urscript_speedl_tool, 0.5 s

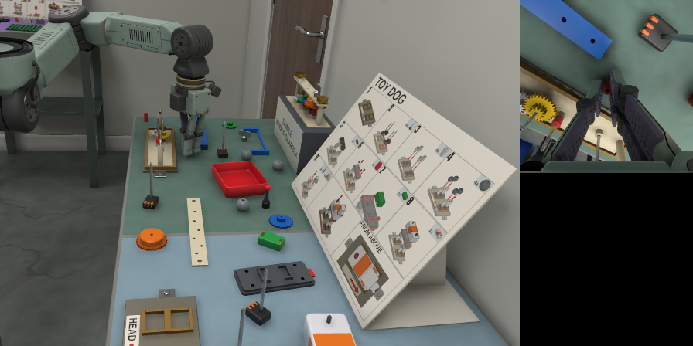R -122 474 1017, 0 100 0, 72 0 -69, 9. Base. Camera 497, 5 46 89, 100 -10 0

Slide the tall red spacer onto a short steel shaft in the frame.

speedl(in_tool([-0.020, -0.002, -0.094, 0.00, 0.00, -0.28]), a=5)
rq_move(255)
set_base([0.000, 0.000, 0.000])
